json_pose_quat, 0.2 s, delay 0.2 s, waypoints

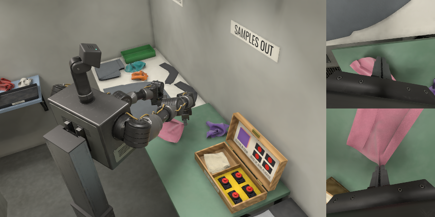R 661 -67 89, 0 1 -100, 76 65 1, 2. L 680 158 88, 0 -1 -100, 65 -76 0, 2. Base. Camera -523 -954 1376, 59 53 -61, 61 -79 -9
{"right": {"position": [0.661, -0.067, 0.089], "rotation": [0.001, -0.420, -0.907, -0.006], "gripper": 0.002}, "left": {"position": [0.680, 0.158, 0.088], "rotation": [0.002, 0.939, 0.344, -0.003], "gripper": 0.002}, "base": [0.000, 0.000, 0.000]}

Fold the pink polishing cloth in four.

{"right": {"position": [0.660, -0.070, 0.090], "rotation": [0.000, -0.422, -0.907, 0.000], "gripper": 0.001}, "left": {"position": [0.681, 0.160, 0.090], "rotation": [0.000, 0.939, 0.345, -0.002], "gripper": 0.000}}
